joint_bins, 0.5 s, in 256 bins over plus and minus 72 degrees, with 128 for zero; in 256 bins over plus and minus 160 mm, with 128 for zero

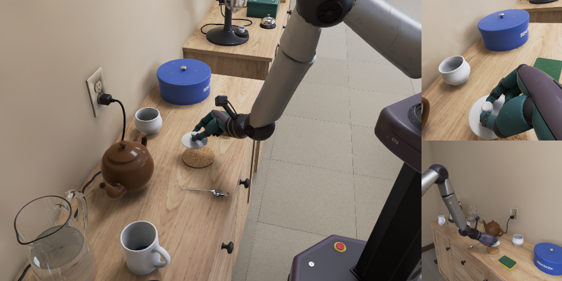R joints 29 62 -13 105 44 -41 61, 440 -440 84, 64 -41 -66, -53 -84 0, 7, tips 16 32 124, 16 61 126, 7 46 63, -10 43 56, -22 42 51. Torso joints 764. Camera 821 296 750, -39 -66 -64, -86 50 0

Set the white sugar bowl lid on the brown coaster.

128 129 128 128 128 127 129 0 128 128 128 128 128 128 128 128 128 128 128 128 128 128 128 129
